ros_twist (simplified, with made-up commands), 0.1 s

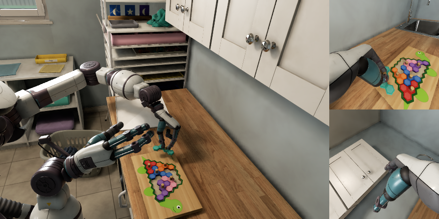R 665 -254 410, 78 60 19, 49 -77 42, 119, tips 21 -14 152, 30 130 154, 6 130 155. L 836 17 93, -17 -41 -89, -92 38 0, 0, tips 22 -44 153, 24 -72 155, 9 -56 79. Camera 653 -773 803, 17 83 -53, 98 -17 5

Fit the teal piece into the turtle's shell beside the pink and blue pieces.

right_twist: {linear: {x: 0.000, y: -0.001, z: 0.000}, angular: {x: 0.00, y: 0.00, z: 0.00}}
right_gripper: {position: 0.119}
right_thumb: {thumb_x: 0.000, thumb_y: 0.000, thumb_z: 0.000}
right_index: {index_x: 0.000, index_y: 0.000, index_z: 0.000}
right_middle: {middle_x: 0.000, middle_y: 0.000, middle_z: 0.000}
left_twist: {linear: {x: 0.052, y: -0.264, z: -0.007}, angular: {x: -0.03, y: 0.07, z: -1.19}}
left_gripper: {position: 0.000}
left_thumb: {thumb_x: 0.000, thumb_y: 0.000, thumb_z: 0.000}
left_index: {index_x: 0.000, index_y: 0.000, index_z: 0.000}
left_middle: {middle_x: 0.000, middle_y: 0.000, middle_z: 0.000}
